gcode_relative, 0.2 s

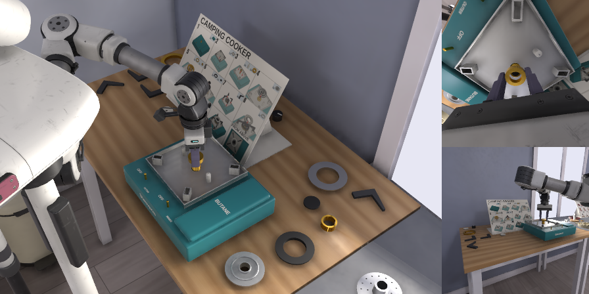R 563 -134 118, 0 0 -100, 79 62 0, 40. Base. Camera -202 -727 1089, 60 40 -70, 55 -83 -1

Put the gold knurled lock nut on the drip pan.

G91 G1 X-0.2 Y0.2 Z-7.5 A0.0 B0.0 C0.0 S0.9
